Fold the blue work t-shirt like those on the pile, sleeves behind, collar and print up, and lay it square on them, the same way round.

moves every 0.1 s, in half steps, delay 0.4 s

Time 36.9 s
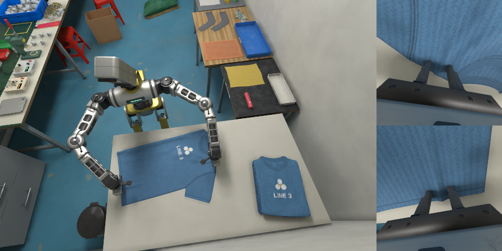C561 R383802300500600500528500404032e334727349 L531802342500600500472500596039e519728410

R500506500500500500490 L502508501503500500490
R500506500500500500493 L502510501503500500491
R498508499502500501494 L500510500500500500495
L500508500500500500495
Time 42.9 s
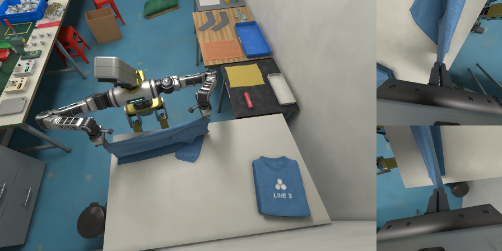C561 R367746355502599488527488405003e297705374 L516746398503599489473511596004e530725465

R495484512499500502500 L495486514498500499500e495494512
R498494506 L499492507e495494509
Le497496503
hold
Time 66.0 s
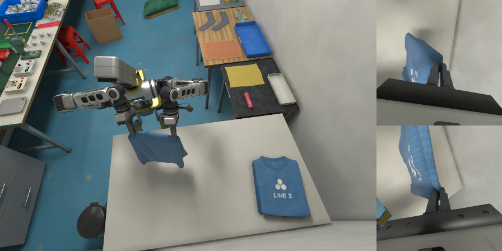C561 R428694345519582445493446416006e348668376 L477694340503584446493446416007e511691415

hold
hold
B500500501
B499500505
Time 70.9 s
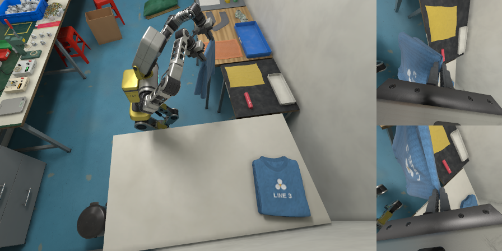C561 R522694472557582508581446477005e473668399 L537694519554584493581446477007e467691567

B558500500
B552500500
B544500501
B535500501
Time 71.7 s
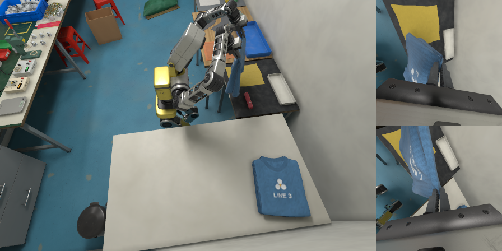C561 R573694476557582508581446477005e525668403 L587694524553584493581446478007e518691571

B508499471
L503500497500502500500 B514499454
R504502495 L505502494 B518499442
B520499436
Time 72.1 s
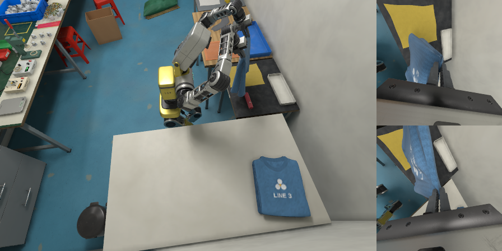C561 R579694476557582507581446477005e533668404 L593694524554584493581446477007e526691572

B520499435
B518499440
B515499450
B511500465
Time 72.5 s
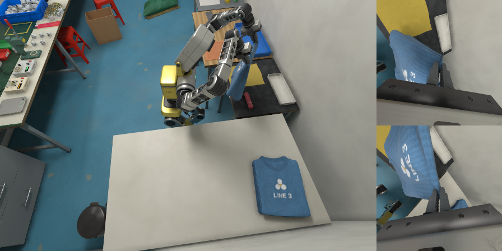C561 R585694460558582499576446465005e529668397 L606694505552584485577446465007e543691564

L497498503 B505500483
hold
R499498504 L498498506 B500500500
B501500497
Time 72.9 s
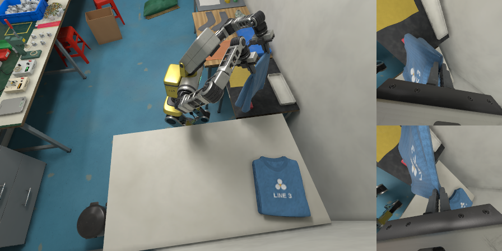C561 R589694441557582490570446453005e523668387 L617694481548584476570446453007e567691550

B501500495
B502500494
B503500492
B503500490
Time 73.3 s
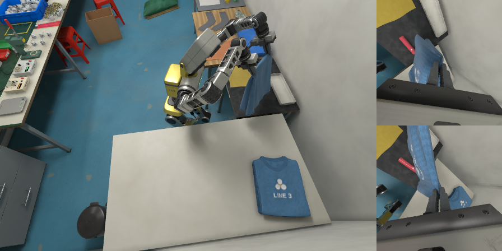C561 R589694439556582488569446452005e522668386 L618694479548584475569446451007e571691547

B503500489
B503500489
B504500488
B504500486
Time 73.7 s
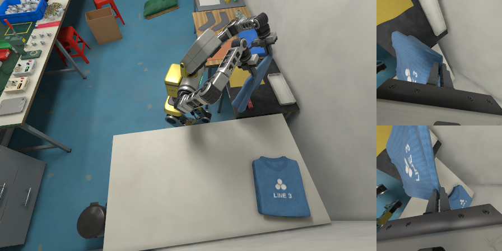C561 R589694437556582487568446450005e522668385 L619694476548584474568446450007e573691545

B505500485
B505500485
B505500484
B505500483
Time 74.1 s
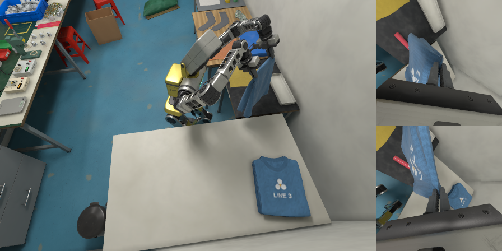C561 R590694433556582485566446448005e520668384 L621694471547584472566446448007e577691542

B505500483
B505500483
B505500482
B505500482
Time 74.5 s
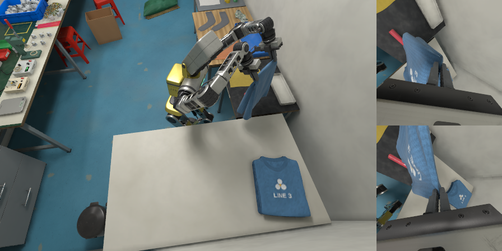C561 R590694427555582483563446445005e518668382 L623694464545584470563446444007e583691537

B506500482
B506500483
B505500483
B504500484
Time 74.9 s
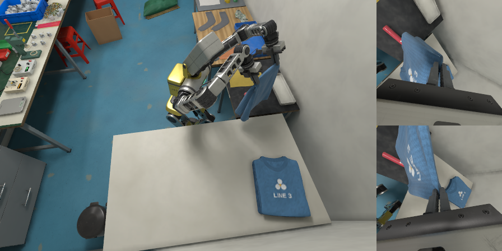C561 R590694421554582480560446442005e516668379 L625694456544584468560446441007e588691531

B505500484
B505500485
B504500486
B504499487
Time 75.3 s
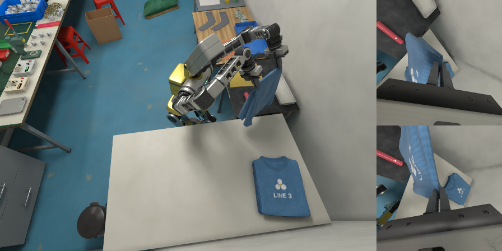C561 R589694415553582477557446438005e513668377 L626694447542584465557446438007e595691523

B504499488
B503500489
B503501490
B502500492
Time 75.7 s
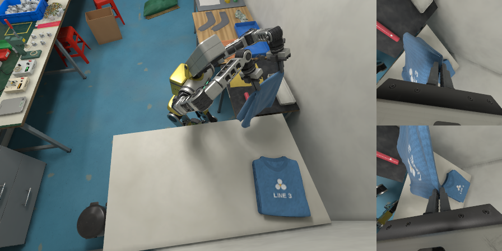C561 R589694410552582475554446436005e511668376 L627694442540584464554446436007e598691519

B502500494
B502500495
B501500496
L500500500 B501500497
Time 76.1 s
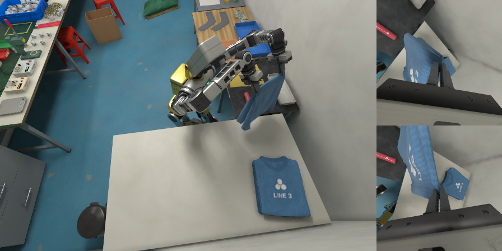C561 R588694406551582473552446434005e509668374 L628694436539584462552446434007e602691514

hold
hold
hold
hold
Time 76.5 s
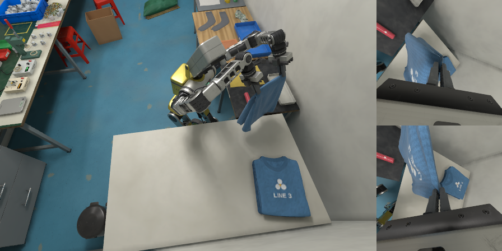C561 R588694405550582472551446434005e508668374 L628694434539584462551446433007e603691513

hold
hold
hold
hold
hold
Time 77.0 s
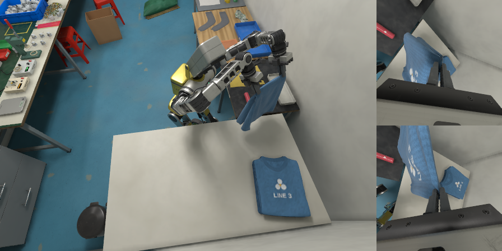C561 R588694405550582472551446434005e508668374 L628694434539584462551446433007e603691513

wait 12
B495500500
B484500500
B469500500
B455500500
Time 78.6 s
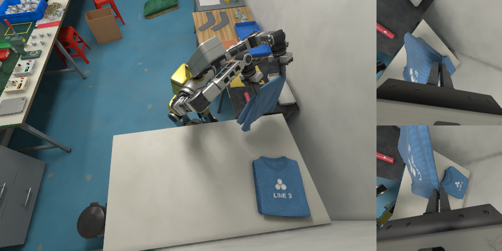C561 R588694405550582472551446434005e508668374 L628694434538584462551446433007e603691513

B446500500
B443500500
B445500500
B452500500
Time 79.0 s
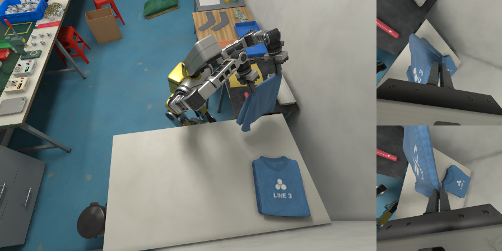C561 R581694409550582472551446433005e503668377 L620694439538584462551446433007e597691516

B463500500
B478500500
B493500501
B502500508
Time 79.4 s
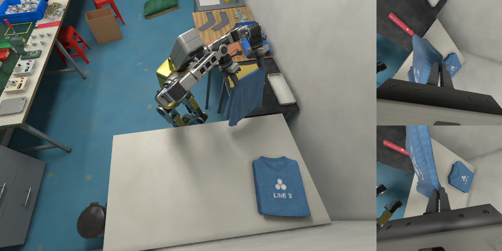C561 R560694422551582472551445434005e482668390 L599694452539584462551446433007e577691529

B506500519
B507500532
R500500503 L500500503 B509500544
L500500503 B510501554
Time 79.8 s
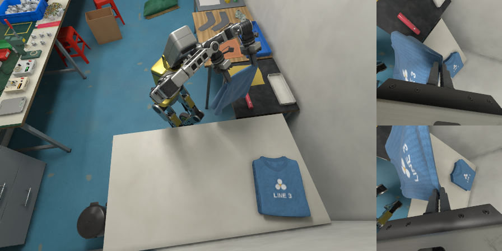C561 R553694427551582472551445434005e473668396 L592694456539584462551446433007e567691535

R502500501 B512501562
B513501568
R500498503 B514501573
L500500503 B515501576
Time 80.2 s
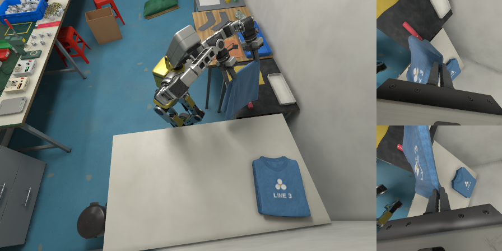C561 R564694437554582479560446441005e489668396 L599694471543584467560446440007e564691546

L500500503 B515501577
R500500500500498500500 B515501576
B514501572
L500498500500498500500 B513501567
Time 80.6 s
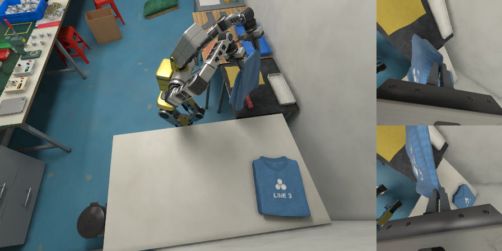C561 R576694455557582489570446453005e506668399 L604694495549584476570446453007e557691560

B512501559
B510500550
L500500497 B508500540
B506500529
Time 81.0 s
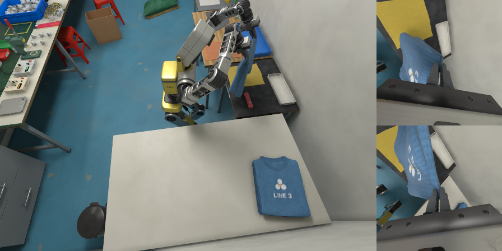C561 R586694481557582504579446472005e536668411 L603694527553584489579446472007e540692579

R498500499 B503500516
R500500497 L501500498 B504500505
B513500500
B529500499
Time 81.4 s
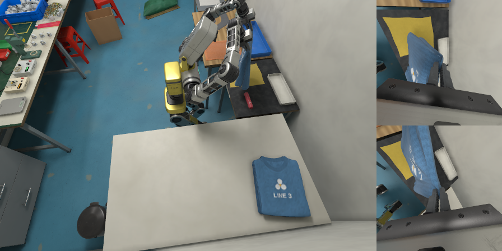C561 R589694495556582511582446482005e548668419 L600694542554584496582446482007e530691586

B543500500
B551500500
B552500500
R498498499 B546500500
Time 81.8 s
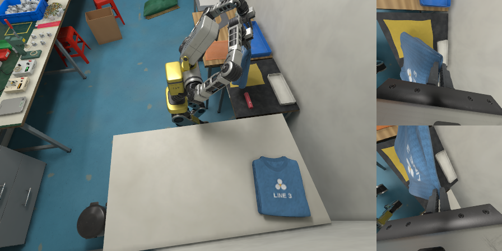C561 R591693496557581512582445483005e550668420 L602693544554584497582446483007e532691587

B533500500
B516500500
hold
hold
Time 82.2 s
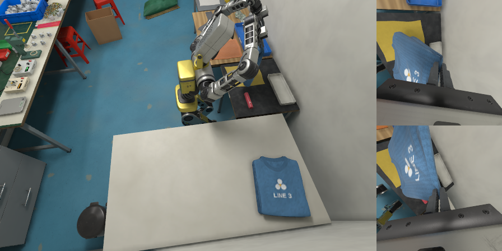C561 R616694499556582512582446483005e575668424 L627694547554584496583446483007e557691591

hold
hold
hold
hold
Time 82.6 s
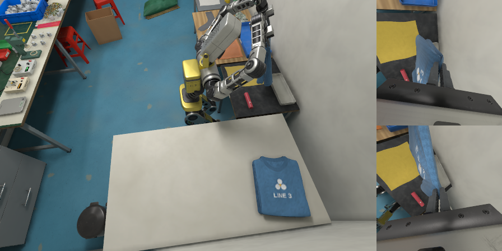C561 R620694500556582512582446483005e579668424 L631694548554584496582446483007e561691591

hold
hold
hold
hold
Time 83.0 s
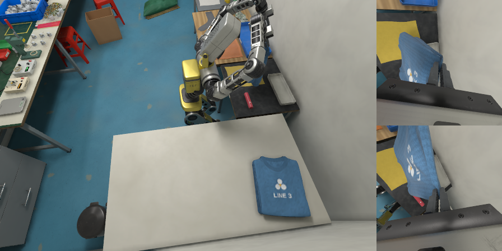C561 R620694500556582512582446483005e579668424 L631694548554584497583446483007e561691591

hold
hold
hold
hold
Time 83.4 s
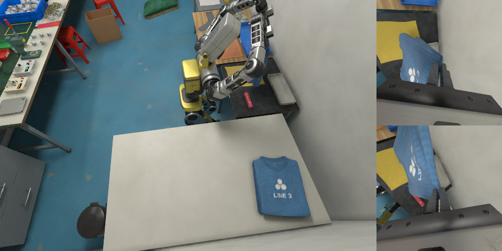C561 R620694500556582512582446483005e579668424 L631694548554584496583446483007e561691591

hold
hold
hold
hold
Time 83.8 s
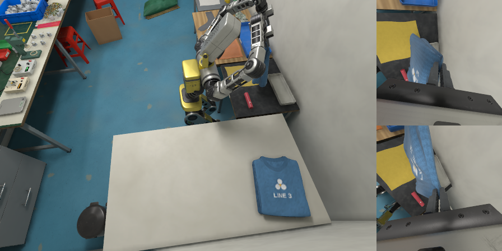C561 R620694500556582512582446483005e579668424 L631694548554584496583446483007e561691591

hold
hold
hold
hold
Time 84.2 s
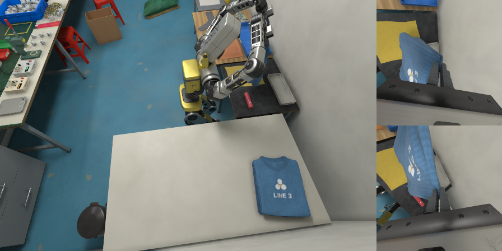C561 R620694500556582512582446483005e579668424 L631694548554584496583446483007e561691591

hold
hold
hold
hold
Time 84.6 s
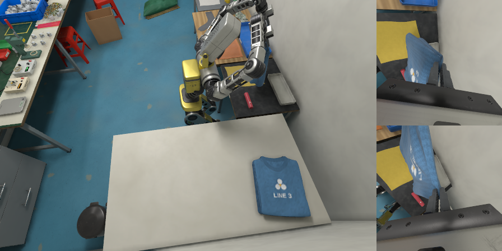C561 R620694500556582512582446483005e579668424 L631694548554584496583446483007e561691591

hold
hold
hold
hold
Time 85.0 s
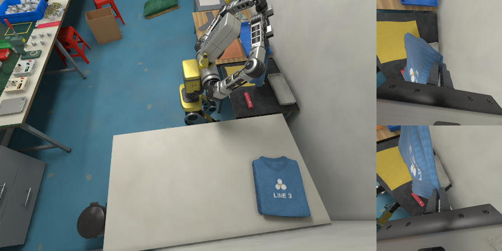C561 R620694500556582512582446483005e579668424 L631694548554584496583446483007e561691591

hold
hold
hold
hold
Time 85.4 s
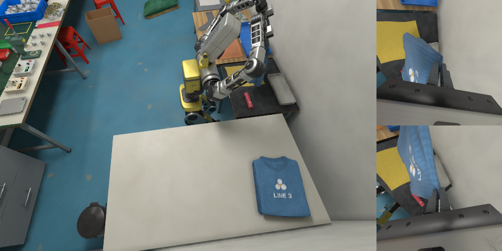C561 R620694500556582512582446483005e579668424 L631694548554584496583446483007e561691591

hold
hold
hold
hold
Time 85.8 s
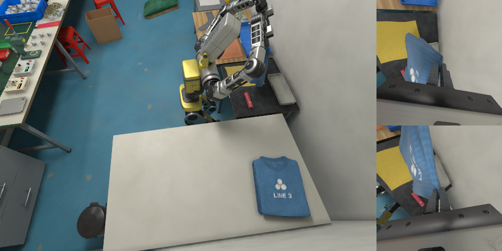C561 R620694500556582512582446483005e579668424 L631694548554584496583446483007e561691591

hold
hold
hold
hold
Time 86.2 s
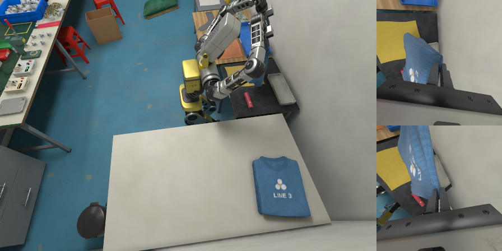C561 R620694500556582512582446483005e579668424 L631694548554584496583446483007e561691591

hold
hold
hold
B500500496
B500500489
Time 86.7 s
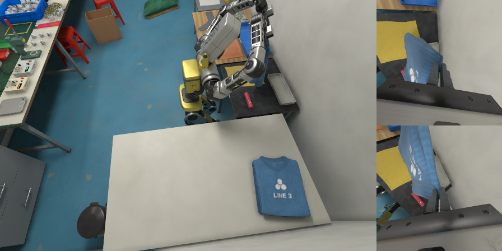C561 R620694500556582512582446483005e579668424 L631694548554584496583446483007e561691591

B501500481
B501500474
L501500498 B502500467
B502500460
R500500497 B503500453
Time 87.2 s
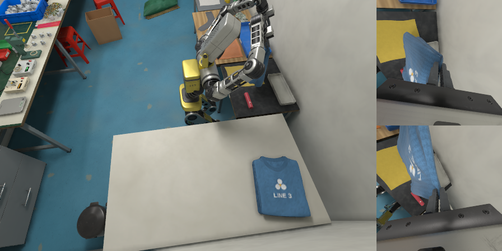C561 R620694497557582510582446481005e578668422 L633694544554584495582446480007e564691590

L500500497 B503500448
B503500442
B503500437
B504499432
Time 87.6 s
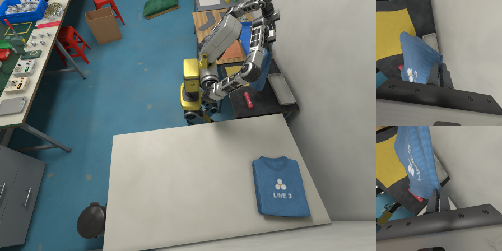C561 R622694486557582505579446473005e573668417 L639694532553584490580446472007e573691586

B504499428
L501500498 B504500424
R498498499500502500500 B504500422
B505500419
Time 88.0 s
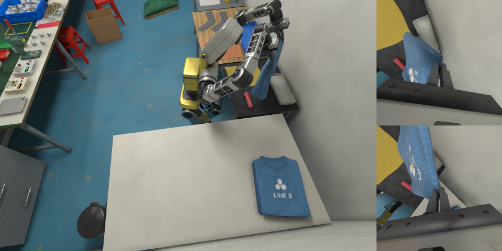C561 R621694467557582494573446459005e561668408 L646694509550584480573446459007e591691574

L498498499500502500500 B505500417
B505500416
B504499417
L500500500 B504499417
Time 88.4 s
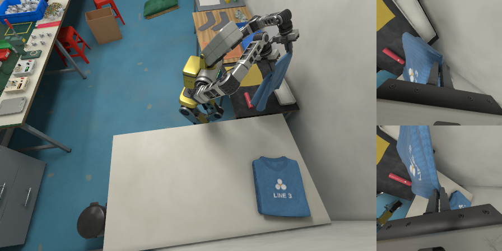C561 R616694442554582481562446443005e545668399 L650694477544584469562446443007e611691554

L500500500 B505500418
R500500500 B505500419
B504500421
B504499424
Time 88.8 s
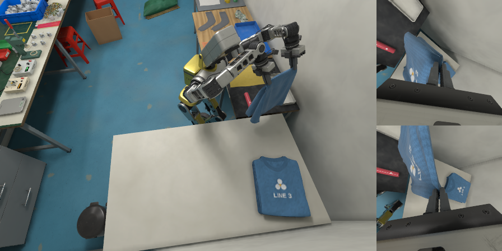C561 R603694417548582468545446429005e524668394 L646694443535584459545446429007e627691527

B504500428
B504500433
B503500437
B503500442
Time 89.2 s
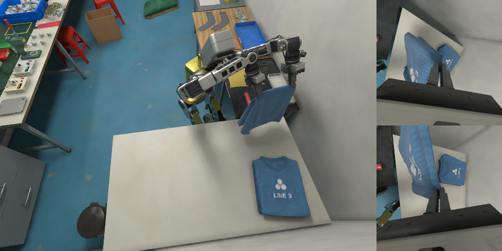C561 R586694398538582457527446420005e503668394 L633694412524584452526446420007e635691498

B503500448
L502500501 B503500454
R502500501 B502500460
B502500467
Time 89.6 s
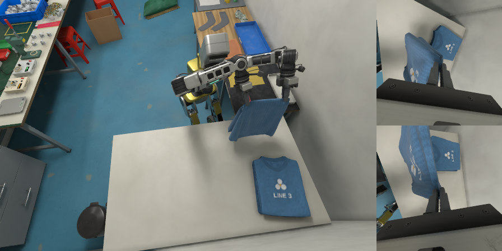C561 R569694385529582450510446417005e486668398 L618694390514584448510446416007e637691472

L500498503 B502500474
L502500501 B501500481
L502500501 B500500489
R502498501 L503498503
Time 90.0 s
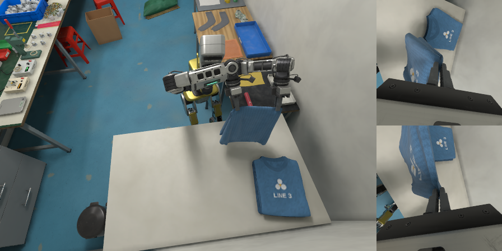C561 R555694378522582447498446416005e474668404 L604694376506584446498446416007e635691452

B502500500
B504500500
B506500500
R500500500 B508500500
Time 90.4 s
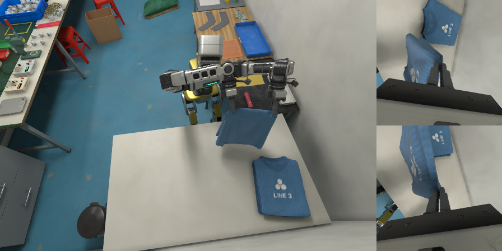C561 R551694377519582446495446416005e471668406 L600694373504584446494446416007e634691448

B509500500
B510500500
B509500500
B508500500
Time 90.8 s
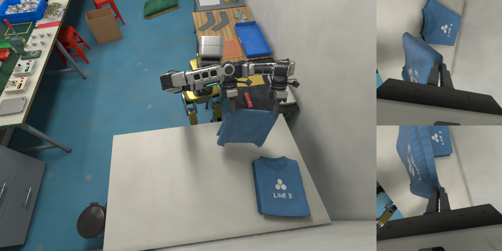C561 R552694375519582446495446416005e472668405 L601694371504584446494446416007e634691447

B506500499
hold
hold
L499500502
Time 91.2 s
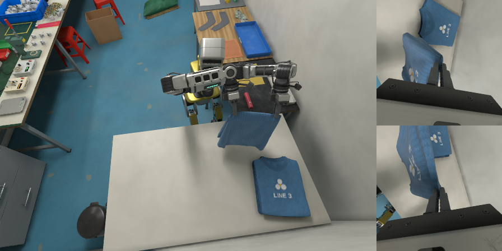C561 R553694370519582446495446416005e473668400 L603694366504584446494446416007e636691442

hold
hold
hold
hold
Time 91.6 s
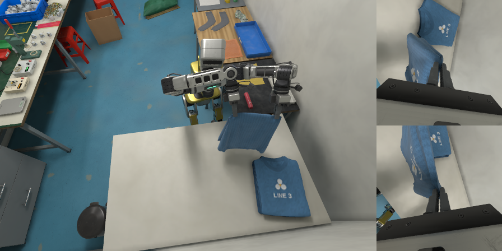C561 R553694370519582446495446416005e473668399 L602694366504584446494446416007e636691441

hold
hold
hold
hold
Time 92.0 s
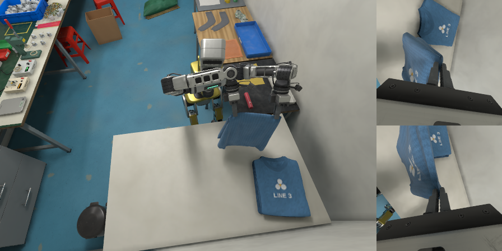C561 R553694370519582446495446416005e473668399 L602694366504584446494446416007e636691441

hold
hold
hold
hold
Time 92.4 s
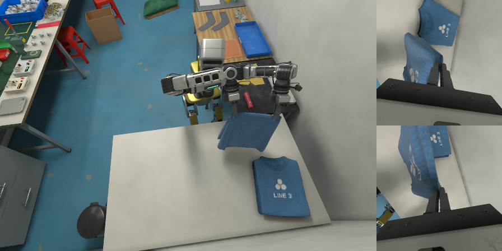C561 R553694370519582446495446416005e473668399 L602694366504584446494446416007e636691441

hold
hold
hold
hold
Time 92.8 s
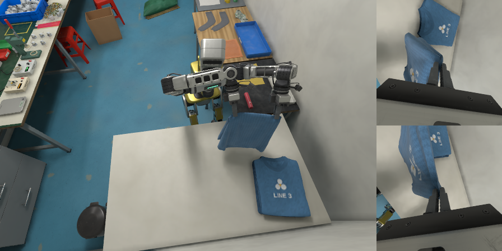C561 R553694370519582446495446416005e473668399 L602694366504584446494446416007e636691441

hold
hold
hold
hold
